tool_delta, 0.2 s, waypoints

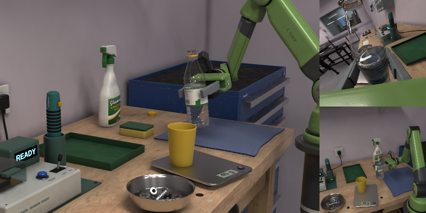R 92 305 1437, -54 12 -83, -82 13 55, 60. Camera 1359, 0 23 97, 100 -2 0

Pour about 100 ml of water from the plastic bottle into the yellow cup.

R494448526522495512490
